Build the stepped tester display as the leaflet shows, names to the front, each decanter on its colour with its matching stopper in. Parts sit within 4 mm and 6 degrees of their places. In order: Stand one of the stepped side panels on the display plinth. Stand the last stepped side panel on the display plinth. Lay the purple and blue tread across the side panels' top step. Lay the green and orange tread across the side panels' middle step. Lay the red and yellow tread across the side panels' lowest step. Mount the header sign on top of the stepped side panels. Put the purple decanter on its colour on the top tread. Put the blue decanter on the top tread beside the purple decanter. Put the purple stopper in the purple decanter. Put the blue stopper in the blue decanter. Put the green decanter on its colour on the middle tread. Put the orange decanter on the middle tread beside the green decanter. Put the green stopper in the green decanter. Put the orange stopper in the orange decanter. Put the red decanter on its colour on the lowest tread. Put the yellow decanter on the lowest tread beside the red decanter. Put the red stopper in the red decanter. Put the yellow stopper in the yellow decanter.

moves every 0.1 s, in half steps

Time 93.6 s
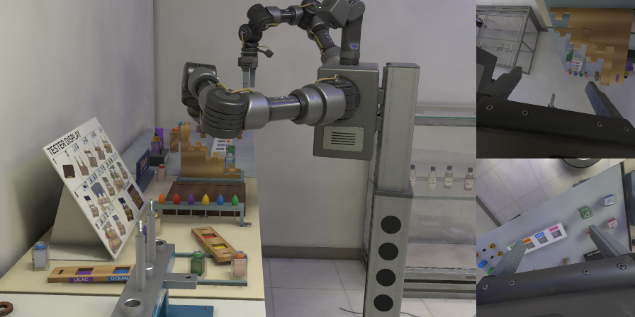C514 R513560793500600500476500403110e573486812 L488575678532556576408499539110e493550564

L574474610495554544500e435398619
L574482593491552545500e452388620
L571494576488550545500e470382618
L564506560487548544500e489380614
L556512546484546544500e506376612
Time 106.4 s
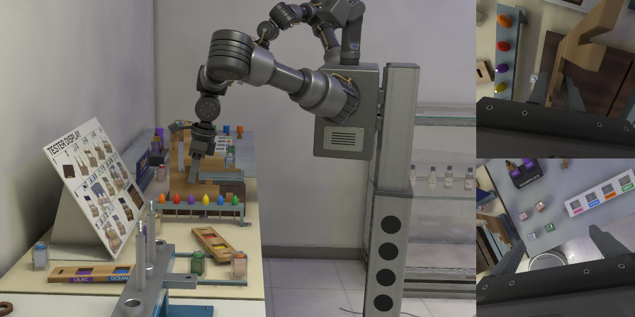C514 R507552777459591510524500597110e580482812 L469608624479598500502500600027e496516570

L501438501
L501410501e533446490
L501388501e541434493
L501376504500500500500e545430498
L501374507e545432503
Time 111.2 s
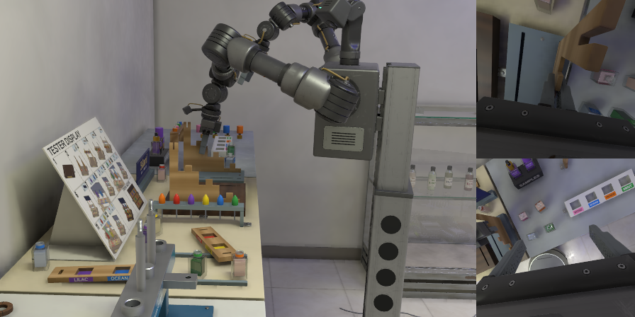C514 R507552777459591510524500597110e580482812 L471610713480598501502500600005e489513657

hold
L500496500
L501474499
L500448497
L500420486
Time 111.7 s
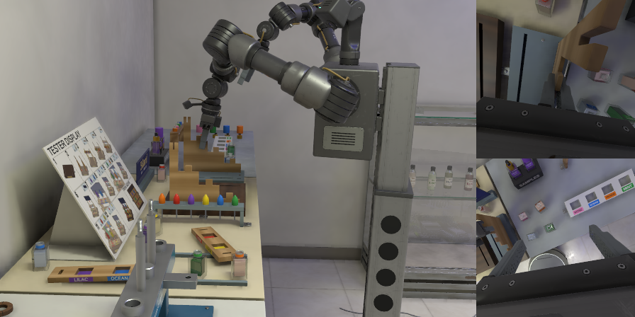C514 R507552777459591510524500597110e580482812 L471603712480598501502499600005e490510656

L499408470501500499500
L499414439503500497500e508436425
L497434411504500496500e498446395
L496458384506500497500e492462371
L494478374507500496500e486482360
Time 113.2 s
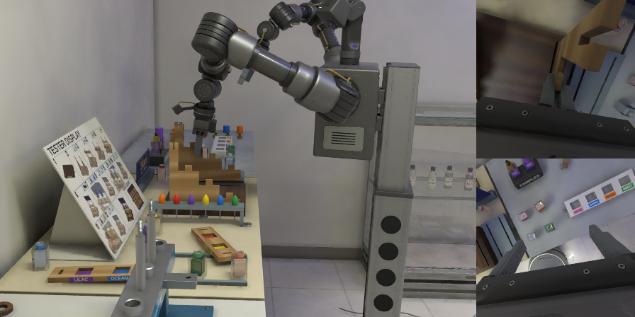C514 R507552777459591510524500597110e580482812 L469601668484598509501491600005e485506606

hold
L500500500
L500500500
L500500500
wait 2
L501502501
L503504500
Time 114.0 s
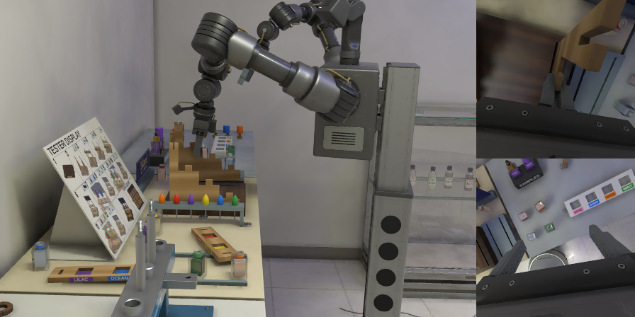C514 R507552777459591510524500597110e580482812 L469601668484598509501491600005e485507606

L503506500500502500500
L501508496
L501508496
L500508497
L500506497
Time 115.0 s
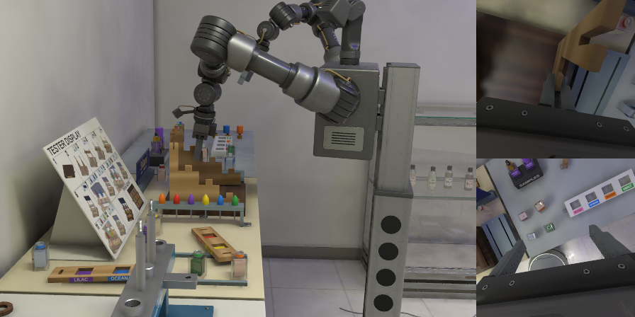C514 R507552777459591510524500597110e580482812 L469604667484598509502491600005e485508605

L497504503494500500500
L497506506493500501500
L499506507491500503500
L499504507491500503500
L500506508491500503500
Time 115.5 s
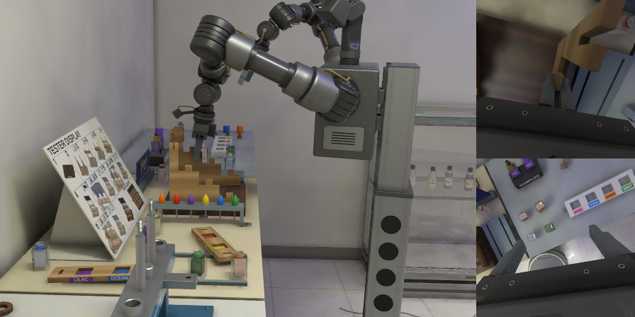C514 R507552777459591510524500597110e580482812 L469605668484599504502497600005e484508611

L500506508493500504500
L501510504
L501510501499500504500
L503512500501500504500
L503510500501500504500
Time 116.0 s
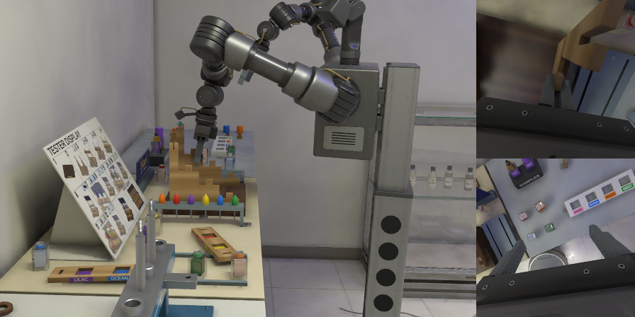C514 R507552777459591510524500597110e580482812 L470607669481598500502500600005e483509616

L503510500
L503512500
L503512500
hold
hold
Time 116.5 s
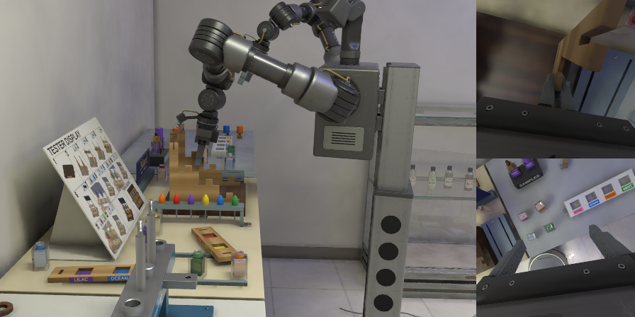C514 R507552777459591510524500597110e580482812 L470609669479598500502500600005e482510616

L500502500500500500500
hold
L500500500
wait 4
L500500500500500500522
hold
hold
hold
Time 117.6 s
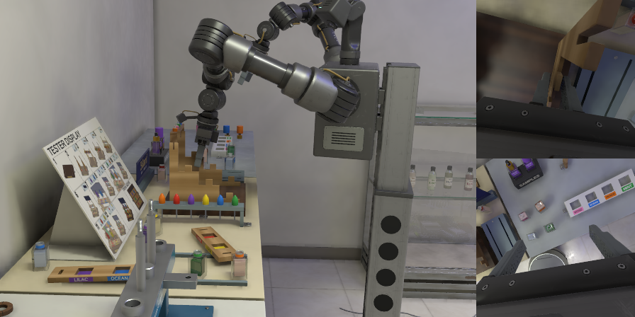C514 R507552777459591510524500597110e580482812 L470609669479598500502500600027e482510617

hold
hold
L500488500
L500468500
L500442500
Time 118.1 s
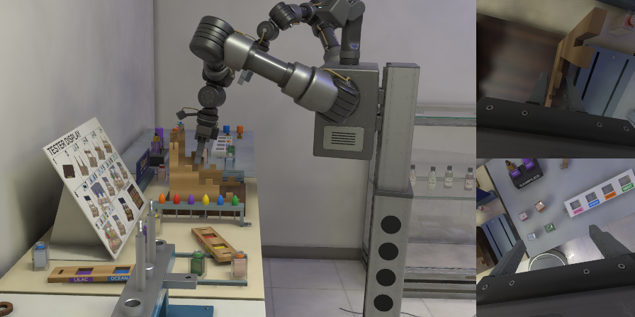C514 R507552777459591510524500597110e580482812 L470606669479598500502500600027e483509616

L501420501
L501418499500500500534
L501434499
L500462500
L499484501
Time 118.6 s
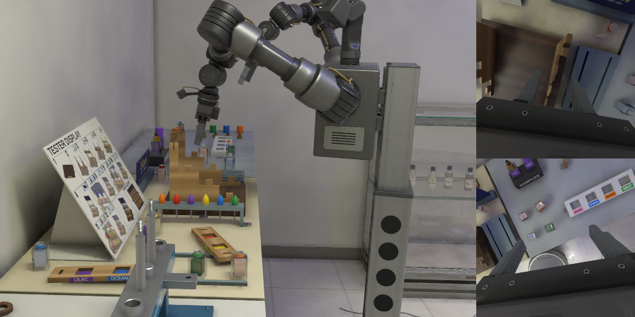C514 R507552777459591510524500597110e580482812 L470590669479598500502500600055e489499613

hold
L500500500
hold
hold
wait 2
B500500502
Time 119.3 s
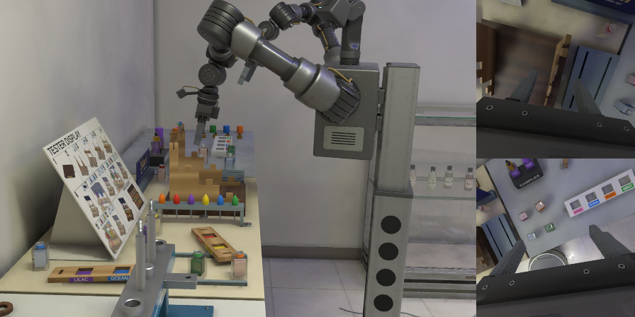C514 R507552777459591510524500597110e580482812 L470590669479598500502500600061e489498613

B500500507
B500500514
B500500522
L500500497 B500500530
B500500538
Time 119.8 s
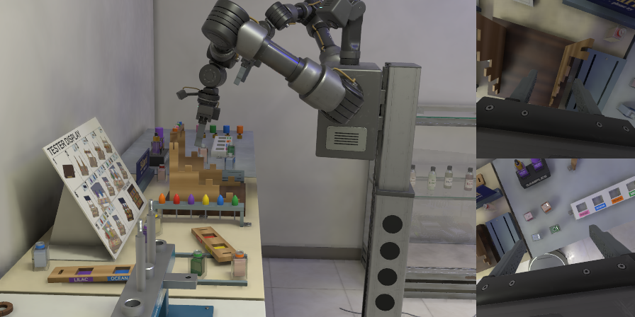C514 R501552772459591508518500598110e572482810 L471590661479598499496500600061e493498606

R497500497 L500500497 B500500545
B500500551
L500500497 B500500556
B500500563
R501498499 B500500569
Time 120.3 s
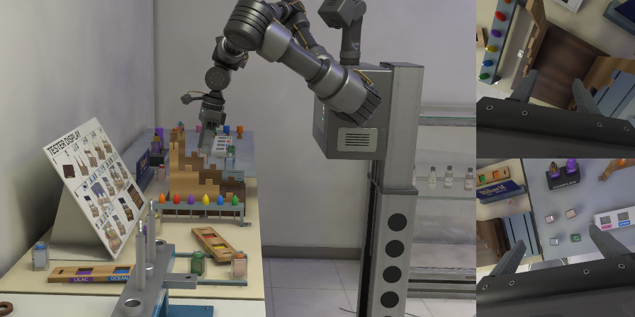C514 R485552751458591500499500600110e548482802 L477590637480598495477500597061e509499587

B500500573
B500500576
R501500499 L501500499 B500500580
B500500584
B500500586
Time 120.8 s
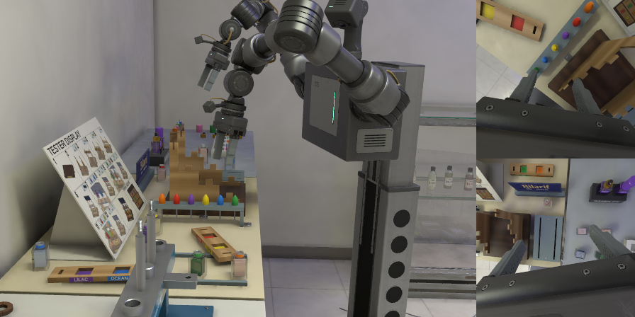C514 R470552715460591488471500596110e516482782 L494590603482598490451500587061e539499564

R500498497 B500500586
B500500587
L501498501 B500500589
B500500588
B500500587
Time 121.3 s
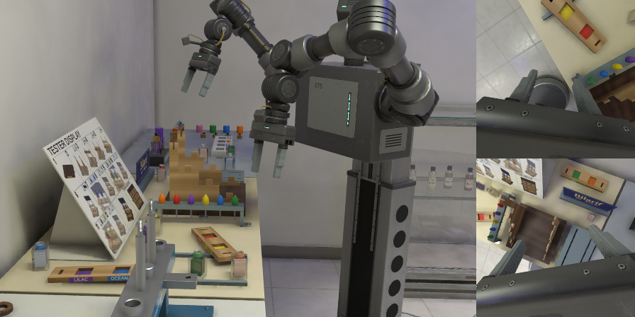C514 R465552672466591476443500582110e488482750 L523590573486598485426500567061e578498550

B500500583
R501500501 B500500580
B500500577
B500500573
B500500569
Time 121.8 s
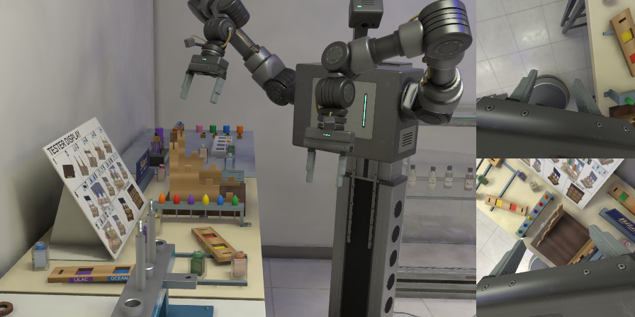C514 R473552633474591467422500562110e473482714 L556590555491598481410500543061e616498549

B500500564
B500500557
R500500503 B500500550
B500500545
L499500501 B500500537
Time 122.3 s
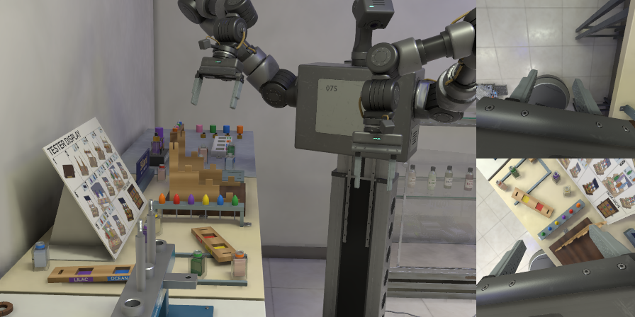C514 R485552608481591463411500545110e468482688 L583590549495598480403500524061e642498554

R499500501 B500500530
R499500501 L497500500 B500500523
B500500516
R497500503 B500500507
B505500502
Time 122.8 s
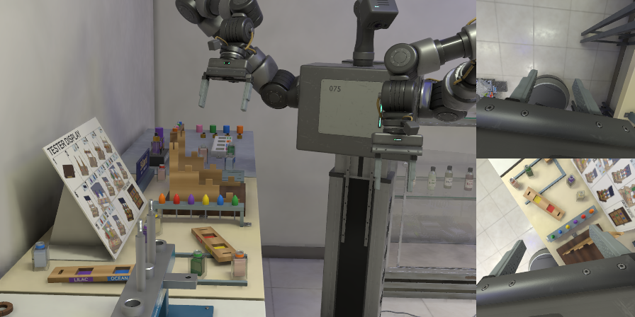C514 R491552600484591461408500538110e468482678 L592590547497598480401500517061e651499558

B516500500
B531500500
B544500499
B554500500
L496504493 B560500500
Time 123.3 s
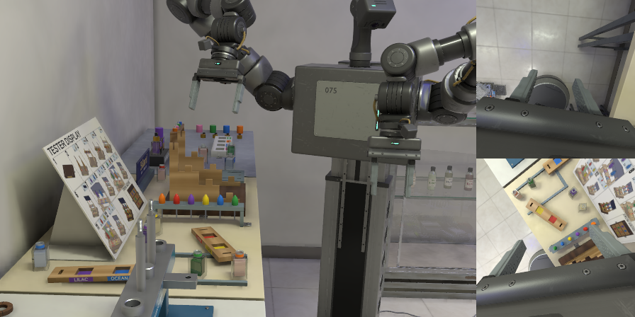C514 R484552584484591461408500538110e461482662 L586590532497598479401500517061e644499542

B562500500
B561500500
B556500500
B547500500
R501498501 B534500500
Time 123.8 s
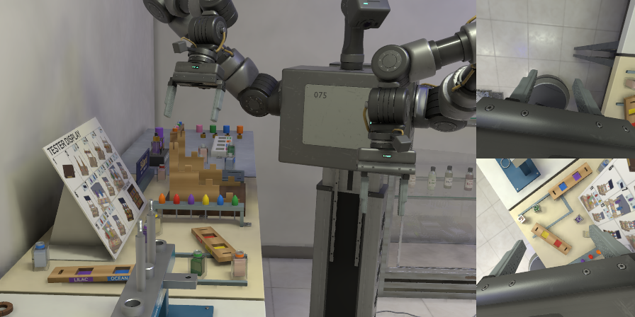C514 R472553556484591462407500538110e450482634 L574591504497598480401500517061e633498515

B520500500
B507500499
B500500493
B499500485
B499500475
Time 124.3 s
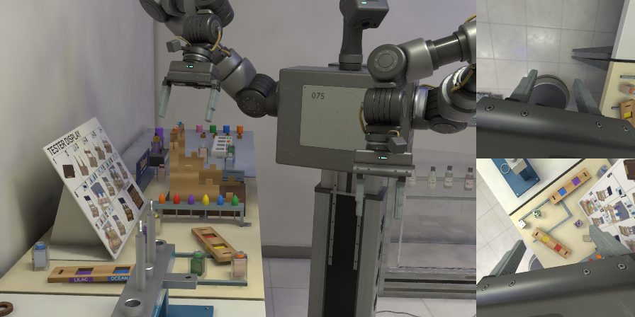C514 R470552555483591461408500540110e448482632 L570590500496598480402500518061e629498509

R494504497 B500500466
L496502499 B500500457
R499500504 B500500450
B500500443
L500498503 B500500437
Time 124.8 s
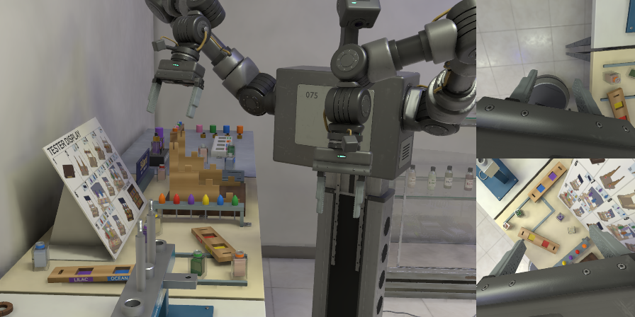C514 R459552573477591465416500554110e450482654 L549590504493598481406500534061e609499503

R499500501 B500500431
L497500500500502500500 B500500426
B500500421
B500500419
B500500415
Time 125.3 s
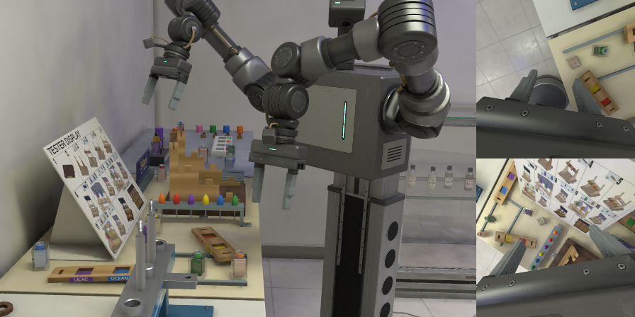C514 R447552609469591472433500574110e460483689 L516590517488598483419500559061e573499501

B500500414
B500500414
B500500415
B500500416
B500500419
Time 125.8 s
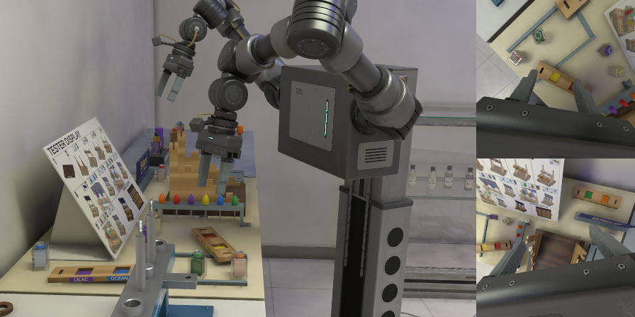C514 R447553651462591483459500591110e484483723 L484590543484598488441500580061e534499510

R503498500 B500500420
B500500425
B500500431
B500500436
R500500497 B500500443
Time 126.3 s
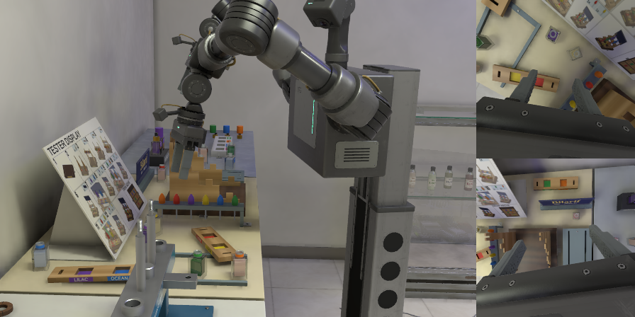C514 R457552686459591493485500599110e512483746 L464590572481598492464500593061e503498527

B500500450
L500500497 B500500458
Le504494501 B500500466
R500498497 L501500496 B500500474
R500498497 B500500483
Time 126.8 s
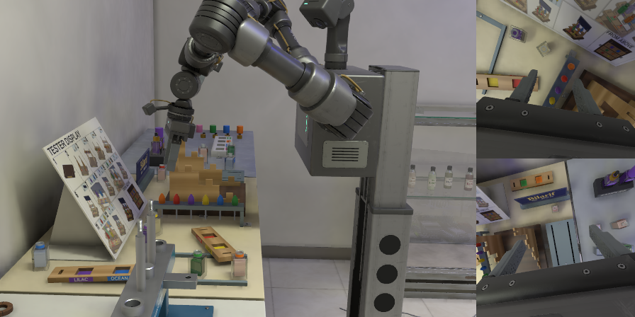C514 R466552704458591500499500600110e529483755 L457590590480598495478500598061e489498540

R499498496 L503500497500498500500 B500500492
R499500496
hold
hold
hold
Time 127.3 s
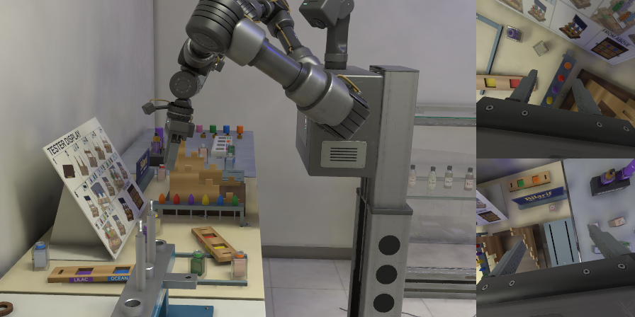C514 R467552705458591500501500600110e530482755 L456590591480598495478500598061e488498541

L496496487500508500500
L489496469500520500500
L480506439501538499500
L471522416503554497500
L466534396503568497500
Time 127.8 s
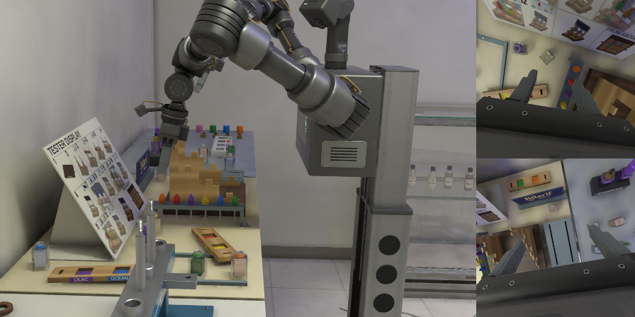C514 R467552705458591500501500600110e530482755 L453591581480598501501500600061e491501529

L460538388503574497500e535544399
L462538384500578497500e534550408
L462538384500578497500e529556421
L463538385500578497500e519568434
L462538384500578497500e512558455
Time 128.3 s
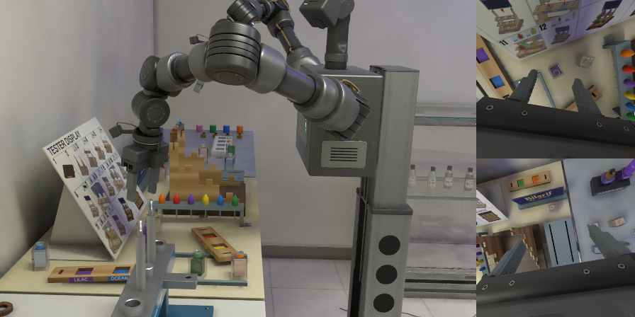C514 R467552705458591500501500600110e530482755 L444601553488598512560497580061e498514507

L462538381500578497500e500550475
L463538379497578497500e487538496
L463538382497580497500e472538514
L465540386496576499500e463528531
L469550402497566500500
